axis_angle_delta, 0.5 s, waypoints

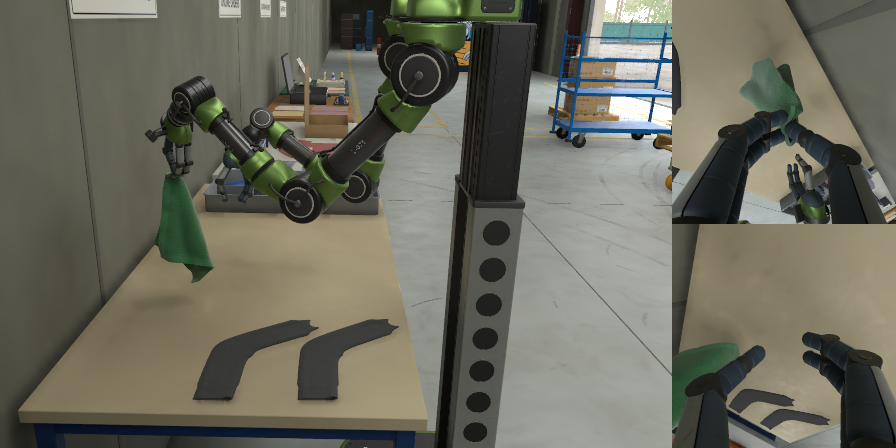R 562 -268 1044, 10 18 -98, -76 -63 -19, 40, tips 0 -29 145, 12 28 146, -12 28 147. L 661 -27 1180, 13 -22 -97, 70 -68 24, 0, tips 0 9 144, 12 -4 147, -12 -3 146. Base. Camera 246 1460 1556, 1 -95 -32, -100 -1 2

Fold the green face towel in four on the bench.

right position: 0.0 -1.0 -0.3; rotation: 1.00 -0.01 -0.01 0.6; gripper: 4.1; thumb: 0.0 -0.1 0.0; index: 0.0 0.0 0.1; middle: 0.0 0.0 0.0
left position: 0.0 -1.2 0.0; rotation: 1.00 -0.07 -0.07 0.6; gripper: 0.0; thumb: 0.0 -2.6 -1.5; index: 0.0 2.3 -1.3; middle: 0.0 2.0 -1.1
base: -0.1 -10.8 0.1
